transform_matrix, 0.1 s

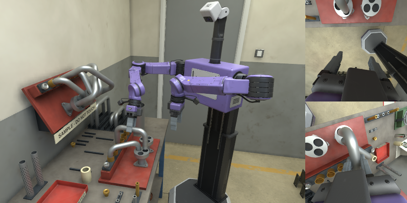R 581 -78 1007, 34 24 -91, 75 52 42, 27. L 404 71 1051, 0 0 -100, -87 -50 0, 81. Base. Camera 1061 717 1523, -57 -74 -36, -79 61 2
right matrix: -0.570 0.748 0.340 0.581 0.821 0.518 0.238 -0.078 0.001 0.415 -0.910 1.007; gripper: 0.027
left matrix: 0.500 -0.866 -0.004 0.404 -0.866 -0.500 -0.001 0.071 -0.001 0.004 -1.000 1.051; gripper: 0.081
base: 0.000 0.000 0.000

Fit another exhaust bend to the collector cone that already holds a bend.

right matrix: -0.570 0.748 0.341 0.582 0.821 0.518 0.238 -0.077 0.002 0.416 -0.910 1.007; gripper: 0.000
left matrix: 0.500 -0.866 -0.003 0.404 -0.866 -0.500 -0.001 0.071 -0.001 0.003 -1.000 1.051
